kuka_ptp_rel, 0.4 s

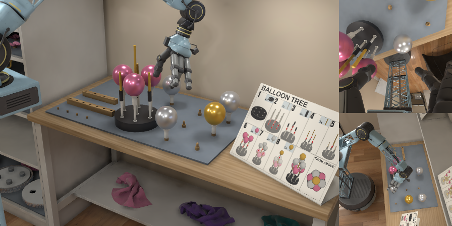R joints -1 51 -28 84 20 76 76, 685 -185 271, -40 14 -90, -31 -95 0, 106, tips 0 -66 176, 30 125 157, 0 63 178, -30 123 159. Torso joints 610. Camera -535 -1323 910, 67 61 -43, 68 -74 0

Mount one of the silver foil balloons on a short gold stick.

PTP_REL {A1 2.52, A2 4.92, A3 1.08, A4 1.00, A5 1.87, A6 -5.89, A7 -1.44}
GRIP(106.3)
